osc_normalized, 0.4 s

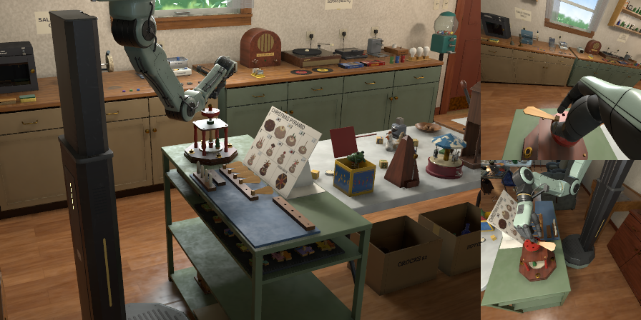R 558 450 1071, -29 23 -93, 55 84 4, 11, tips 19 35 149, 21 78 150, 8 52 86, -13 49 79. Base. Camera -529 -1707 1772, 47 79 -38, 86 -51 1

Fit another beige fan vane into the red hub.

[-0.102, -0.452, 0.001, -0.028, -0.111, 0.175, 0.80, 0.000, 0.000, 0.000, 0.000, 0.000, 0.000, 0.001, 0.000, 0.008, 0.000, 0.000, 0.000, 0.000, 0.000, 0.000]
